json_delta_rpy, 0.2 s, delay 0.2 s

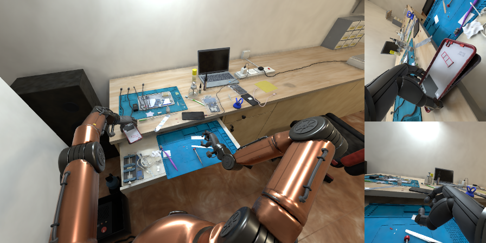R 478 -283 791, 62 49 -62, 78 -48 40, 8, tips 14 25 91, 15 55 92, 5 36 62, -9 34 55. L 703 82 779, 22 5 -97, -27 96 -1, 71, tips 13 2 104, 18 -81 105, 3 -82 106, -11 -78 102. Camera 56 -27 1427, 66 -23 -72, -33 -94 0

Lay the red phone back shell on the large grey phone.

{"left": {"position": {"x": 0.1, "y": 0.0, "z": -0.5}, "grip": 0.94, "thumb": {"thumb_x": 0.4, "thumb_y": 6.6, "thumb_z": -0.6}, "index": {"index_x": -0.4, "index_y": -5.7, "index_z": -0.4}, "middle": {"middle_x": -0.4, "middle_y": -4.2, "middle_z": 0.0}, "ring": {"ring_x": 0.0, "ring_y": -3.6, "ring_z": 0.0}}}
